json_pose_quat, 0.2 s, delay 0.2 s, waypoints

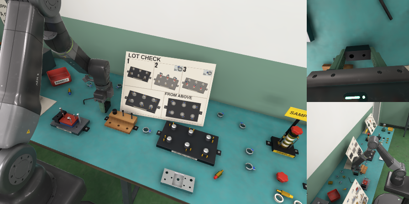R 548 28 22, 0 0 -100, 99 12 0, 58. Base. Camera -40 -415 716, 70 23 -68, 36 -93 5
{"arm": {"position": [0.548, 0.028, 0.022], "rotation": [0.002, -0.664, -0.747, 0.001], "gripper": 0.058}, "base": [0.000, 0.000, 0.000]}

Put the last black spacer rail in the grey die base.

{"arm": {"position": [0.539, 0.031, 0.078], "rotation": [0.001, -0.731, -0.682, 0.001], "gripper": 0.048}, "base": [0.000, 0.001, 0.000]}
